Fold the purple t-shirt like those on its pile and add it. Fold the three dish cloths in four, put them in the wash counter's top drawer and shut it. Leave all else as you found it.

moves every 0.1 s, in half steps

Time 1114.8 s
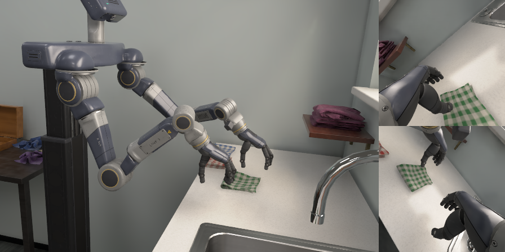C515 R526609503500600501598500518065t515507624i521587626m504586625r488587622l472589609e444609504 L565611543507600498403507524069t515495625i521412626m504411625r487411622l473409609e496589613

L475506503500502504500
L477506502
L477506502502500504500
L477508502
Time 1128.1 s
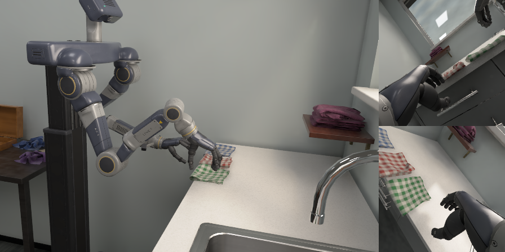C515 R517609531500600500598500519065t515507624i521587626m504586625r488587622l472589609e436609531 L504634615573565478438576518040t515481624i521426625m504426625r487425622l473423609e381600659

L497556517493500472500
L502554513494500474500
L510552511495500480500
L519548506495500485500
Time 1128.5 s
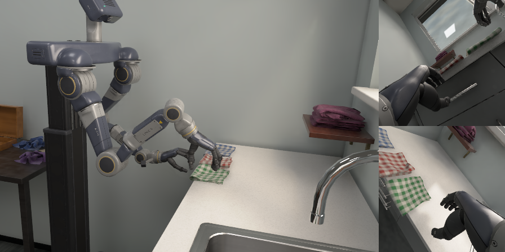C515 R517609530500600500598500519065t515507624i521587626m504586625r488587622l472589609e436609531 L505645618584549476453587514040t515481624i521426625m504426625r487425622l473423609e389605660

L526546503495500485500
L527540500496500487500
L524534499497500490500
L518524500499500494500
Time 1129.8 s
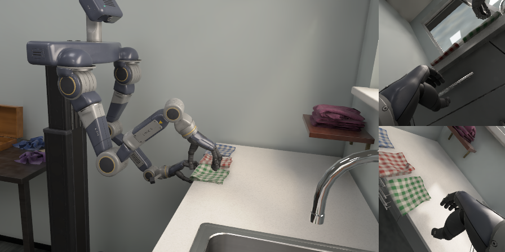C515 R517609530500600500598500519065t515507624i521587626m504586625r488587622l472589609e436609531 L516657618590536474465593510040t515481624i521426625m504426625r487425622l473423609e407614654

L530506490500498496500
L530504490
L529502490
L530502492
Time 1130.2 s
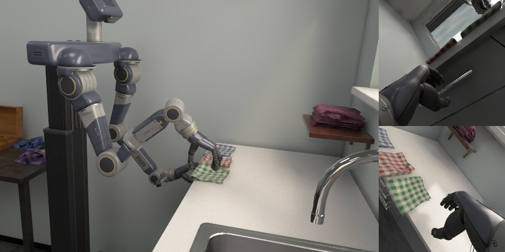C515 R517609530500600500598500519065t515507624i521587626m504586625r488587622l472589609e436609531 L523658615591534475467594509040t515481624i521426625m504426625r487425622l473423609e414616651

L523500493
L516500497
L508500498
hold
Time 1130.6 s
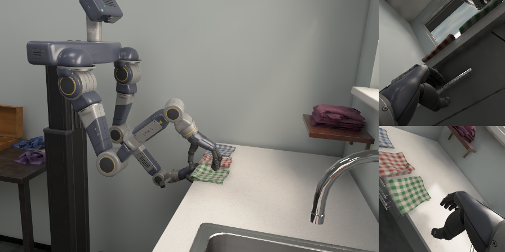C515 R517609530500600500598500519065t515507624i521587626m504586625r488587622l472589609e436609531 L527658614590535475467594509040t515481624i521426625m504426625r487425622l473423609e418617650

hold
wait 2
Lt500495500i500504500m500505500r500506500l500506500
hold
Lt500495500i500504500m500505500r500506500l500506500
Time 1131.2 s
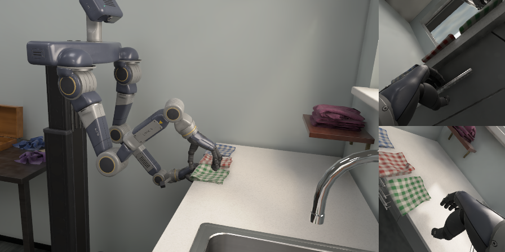C515 R517609530500600500598500519065t515507624i521587626m504586625r488587622l472589609e436609531 L527658614590535475467594509032t515476624i521430625m504430625r487431622l473428609e418617650

Lt500496500i500504500m500505500r500506500l500505500
Lt500496500i500504500m500505500r500506500l500505500
Lt500496500i500504500m500505500r500506500l500505500
Lt500496500i500504500m500505500r500506500l500505500
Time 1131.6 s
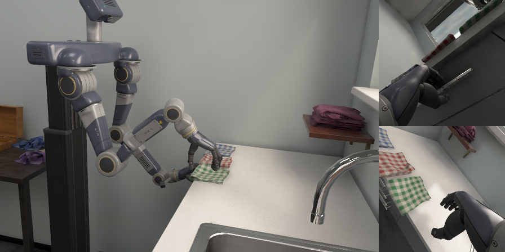C515 R517609530500600500598500519065t515507624i521587626m504586625r488587622l472589609e436609531 L527658614590535475467594509022t515472624i521435625m504436625r487438622l472435609e418617650

Lt500496500i500504500m500505500r500506500l500505500
Lt500496500i500504500m500505500r500506500l500505500
Lt500495500i500504500m500505500r500506499l500505500
Lt500495500i500504500m500505500r500502499l500505500
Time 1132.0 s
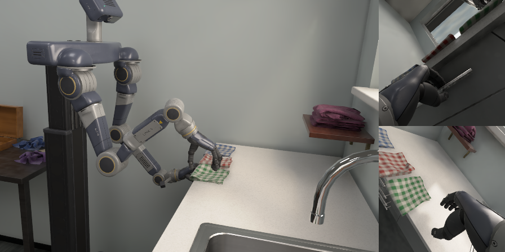C515 R517609530500600500598500519065t515507624i521587626m504586625r488587622l472589609e436609531 L527658614590534475467594509011t515467624i521440625m504442625r487444622l472441609e418617650

Lt500495500i500504500m500505500l500505500
Lt500495500i500504500m500505500l500505500
Lt499495500i500505500m500505500
Lt499500500i500505500m500500499l501500500
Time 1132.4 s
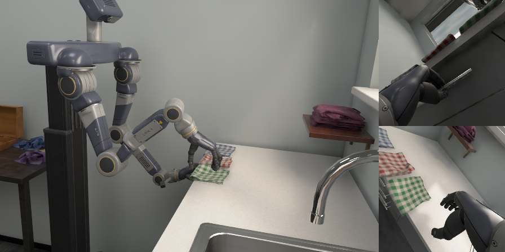C515 R517609530500600500598500519065t515507624i521587626m504586625r488587622l472589609e436609531 L527658614590534475467594510003t515463625i521444626m504447626r487443622l472445609e418617650

hold
Lt502483494i499507497m500506497r501502499l501502500
Lt504468486i499514493m501511496r501504499l500502499
Lt506460478i499520490m501514494r501505498l500503499
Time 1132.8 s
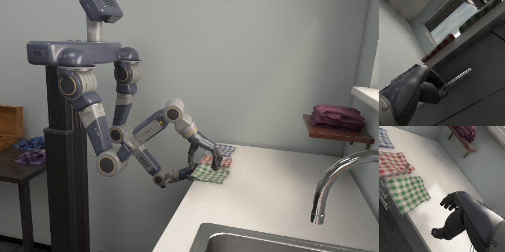C515 R517609530500600500598500519065t515507624i521587626m504586625r488587622l472589609e436609531 L527659614590535475467594510000t515460624i521446625m504448625r488444622l472444609e418617650

Lm501512494r500506498l500504499
L496496500497500499500m501510494l500504499
L495496503
Lr501506498l501505499
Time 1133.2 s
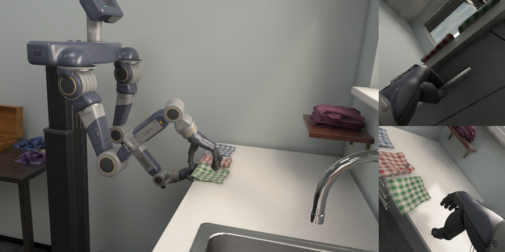C515 R517609530500600500598500519065t515507624i521587626m504586625r488587622l472589609e436609531 L527659614591535476467594511000t515459624i518446625m505449625r487445622l472444610e418617649

Lt505464480
hold
L495496503496500500500
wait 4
Lm499509495r501507497l501506498
hold
hold
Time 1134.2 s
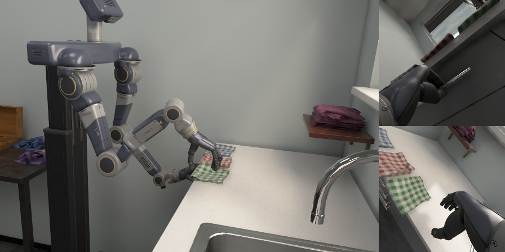C515 R517609530500600500598500519065t515507624i521587626m504586625r488587622l472589609e435609531 L527659614591534476467594511000t515459624i518447625m503449625r487445622l471445610e418617649

L495496503
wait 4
Lt506463479i501519491m502510495r501506498l502504499
L491496504
L488496503
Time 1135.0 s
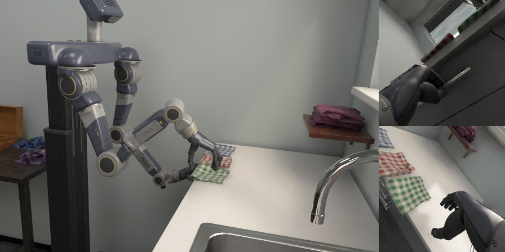C515 R517609530500600500598500519065t515507624i521587626m504586625r488587622l472589609e435609531 L527659614591535476467594511000t515459624i521446625m502450625r487445622l472444610e418617650

L484496503496500500500
L476496505
L468496507497500499500
L461496510
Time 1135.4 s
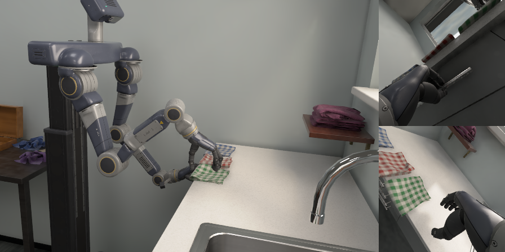C515 R517609530500600500598500519065t515507624i521587626m504586625r488587622l472589609e435609531 L526659614591534476467594510000t515459624i522446625m502449626r487445623l472444610e417617650

L452496512
L448496512
L452496512
L464496509
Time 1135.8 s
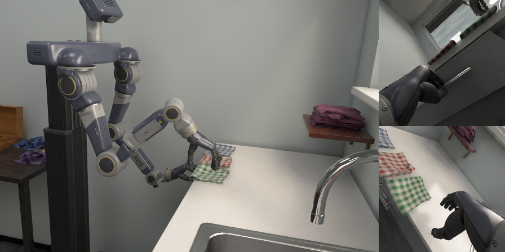C515 R516609531500600500598500519065t515507624i521587626m504586625r488587622l472589609e435609531 L517659617591534476467594511000t516459624i522447625m502450625r487446622l472445610e410615653

L470496508497500499500
L469496509
L464496509
L462496510
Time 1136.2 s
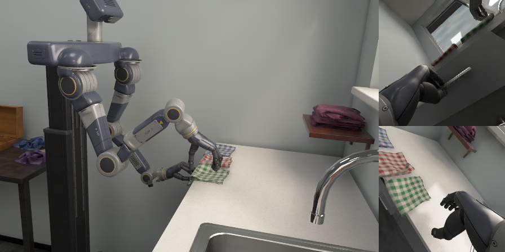C515 R517609530500600500598500519065t515507624i521587626m504586625r488587622l472589609e436609531 L511659618591534477468594511000t516459624i522447625m502450625r487446622l472445610e406614655

L462496510
L464496509
L467496510499500498500
L465496510
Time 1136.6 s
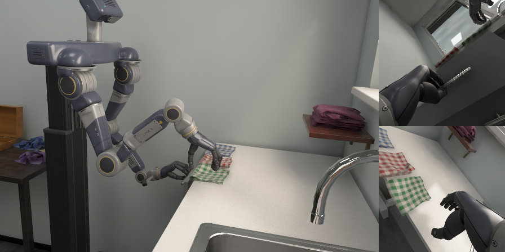C515 R517609530500600500598500519065t515507624i521587626m504586625r488587622l472589609e436609531 L504659620591534477468594511000t516459624i522447625m502451625r487446622l472445610e401612656

L465496510
L465496510
L465496510
L465496510
